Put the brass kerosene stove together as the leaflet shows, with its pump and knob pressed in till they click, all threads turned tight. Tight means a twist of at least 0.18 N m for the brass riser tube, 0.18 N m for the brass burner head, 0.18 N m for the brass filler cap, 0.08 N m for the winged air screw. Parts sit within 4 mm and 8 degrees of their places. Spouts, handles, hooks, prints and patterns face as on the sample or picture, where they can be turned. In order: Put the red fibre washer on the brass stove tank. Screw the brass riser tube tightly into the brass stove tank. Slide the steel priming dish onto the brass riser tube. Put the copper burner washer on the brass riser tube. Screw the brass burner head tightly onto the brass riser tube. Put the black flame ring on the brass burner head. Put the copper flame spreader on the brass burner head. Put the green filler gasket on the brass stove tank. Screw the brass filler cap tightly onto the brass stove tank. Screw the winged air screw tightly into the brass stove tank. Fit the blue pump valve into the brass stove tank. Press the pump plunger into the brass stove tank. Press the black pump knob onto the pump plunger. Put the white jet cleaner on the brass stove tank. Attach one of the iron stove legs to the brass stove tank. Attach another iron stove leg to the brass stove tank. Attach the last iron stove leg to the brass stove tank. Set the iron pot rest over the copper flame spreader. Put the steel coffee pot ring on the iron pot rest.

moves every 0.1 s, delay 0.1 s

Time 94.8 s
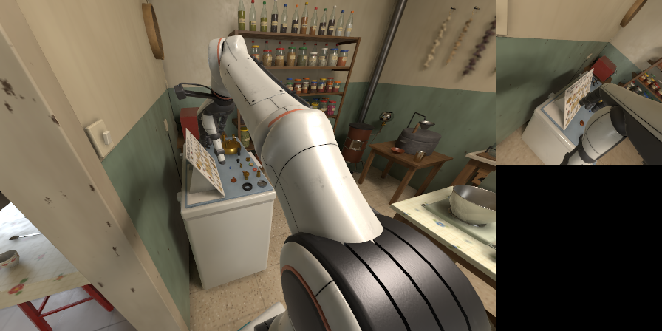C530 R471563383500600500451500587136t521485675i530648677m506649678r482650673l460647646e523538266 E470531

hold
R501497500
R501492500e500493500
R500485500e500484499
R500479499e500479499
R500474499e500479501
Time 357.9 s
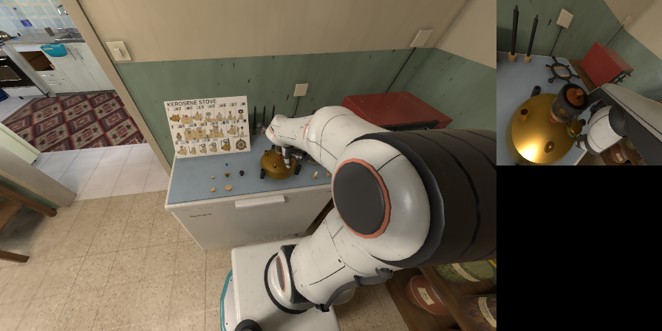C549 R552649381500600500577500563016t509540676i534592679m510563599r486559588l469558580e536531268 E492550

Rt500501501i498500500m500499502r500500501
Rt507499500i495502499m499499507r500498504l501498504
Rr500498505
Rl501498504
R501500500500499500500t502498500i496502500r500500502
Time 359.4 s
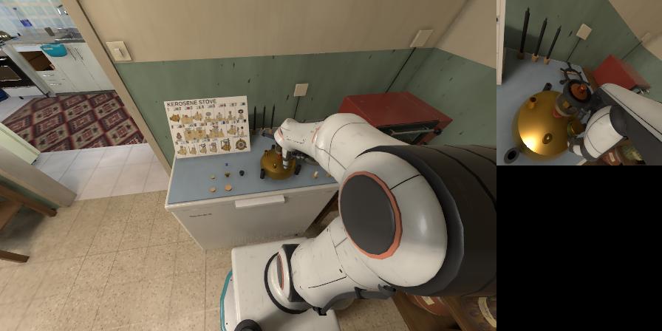C549 R552649381500600500558500581027t521533677i522600678m509562606r486557594l470556584e536531263 E492550

R500499499500500500500
hold
R500500500
Rt500505500i499496500
R501500500500501500500t500506500i499494500
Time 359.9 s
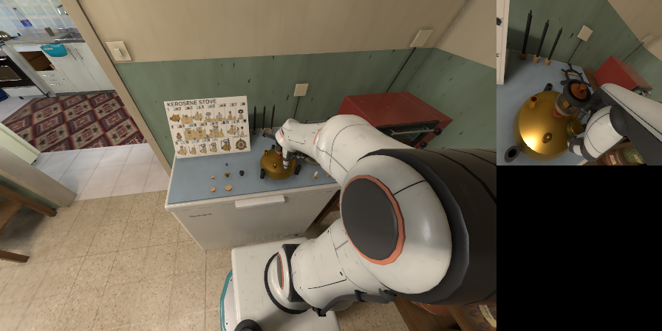C549 R552649381500600500558500581027t521533677i522600678m509562606r486557594l470556584e536531263 E492550

R502500501500502501500
Rt500505500i500493500
R501499500500501500500t501500500i500493500
Ri500493500
R500499500500502500500t500503499i500496499
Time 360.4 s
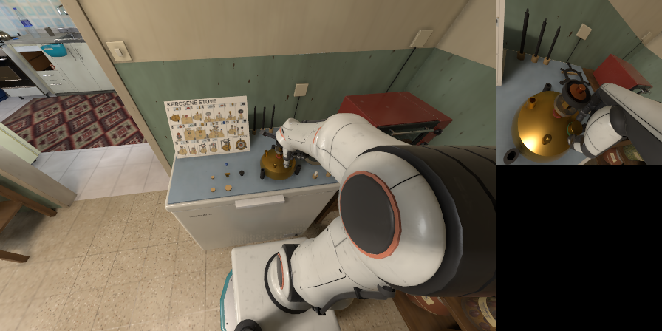C549 R552649381500600500560500580018t521538677i521591679m509562606r486557594l470556584e536531263 E492550

R500500500500505500500t501516497i502486496m500500497r500501498l500500498
R500501499500507500500t502527492i504476491m500499495r500500496l501500496
R500502499500509500500t503533489i505469488r500500496l501501496
R500502499500511500500m500500495r500500496l501501496
R500503499500512500500t504532490m500500495r500500496l501501496
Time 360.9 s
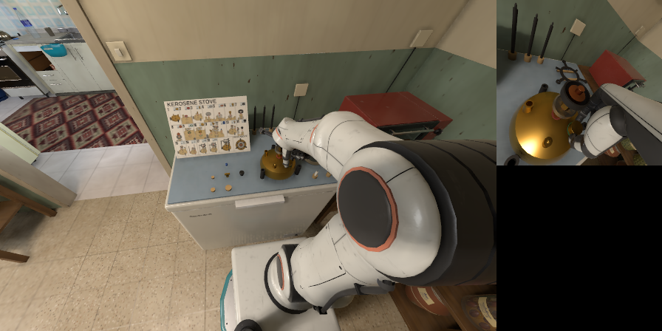C549 R552650381499600500569500572014t520540676i522589678m509561601r486557590l470556581e536531266 E492550

R501503499499513499500r500500496
R501502499499513499500m500500496r500501496l500501497
R500502499499513500500t505532490m500500496r500501496l500501497
R501502499500512500500
R501502499500512500500m500500496r499501496l500501497
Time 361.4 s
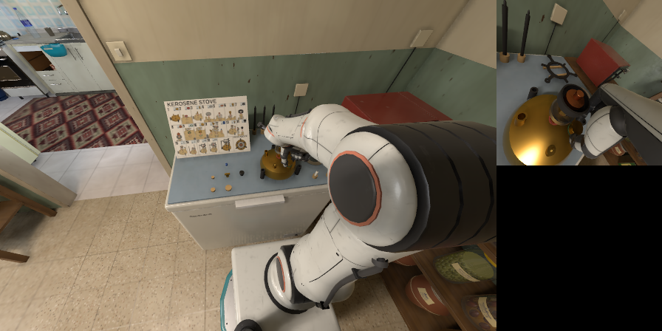C549 R552650382499600500584500554014t518540676i522589678m509562594r486558584l470558575e535531272 E492550

R501502499499513500500
R501502499499513500500t508532490m500501496r499501497l500501498
R501503498499513499500r500502498l500501499
R501502498500511499500
R501502498500507500500
